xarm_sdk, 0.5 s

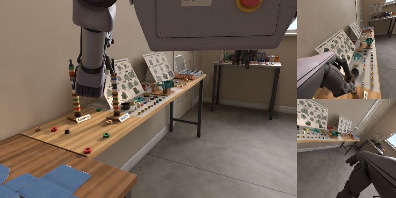R 465 -290 305, 0 0 -100, 100 0 0, 96, tips 15 -12 123, 26 105 124, 5 106 125, -16 106 122, -40 102 103. L 613 310 251, 3 -38 -93, -98 -18 4, 15, tips 16 -25 124, 22 -66 125, 5 -44 67, -12 -42 59, -27 -39 54. Base. Camera -470 116 445, 95 1 -30, 0 -100 -2
right.set_servo_cartesian([464.7, -289.9, 304.7, -180.0, 0.0, 90.1])
right.set_gripper_position(850)
right.move_thumb(15.0, -12.0, 123.1)
right.move_index(25.9, 105.4, 124.4)
right.move_middle(5.0, 106.3, 125.3)
right.move_ring(-16.1, 106.2, 121.7)
right.move_little(-39.7, 102.0, 103.2)
left.set_servo_cartesian([613.1, 310.4, 250.7, 177.3, -22.0, -78.6])
left.set_gripper_position(133)
left.move_thumb(16.0, -25.0, 123.9)
left.move_index(22.2, -66.2, 125.3)
left.move_middle(5.0, -43.8, 66.8)
left.move_ring(-11.6, -41.5, 59.2)
left.move_little(-27.4, -38.8, 53.7)
base.move(0.0, 0.0, 0.0)

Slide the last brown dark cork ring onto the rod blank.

left.set_servo_cartesian([605.9, 338.3, 238.9, 177.3, -22.0, -76.3])
left.set_gripper_position(155)
left.move_thumb(16.0, -22.5, 124.1)
left.move_index(22.2, -67.4, 125.4)
left.move_middle(5.0, -43.8, 66.9)
left.move_ring(-11.7, -41.5, 59.3)
left.move_little(-27.6, -38.7, 53.8)
base.move(-0.1, 0.0, 0.0)
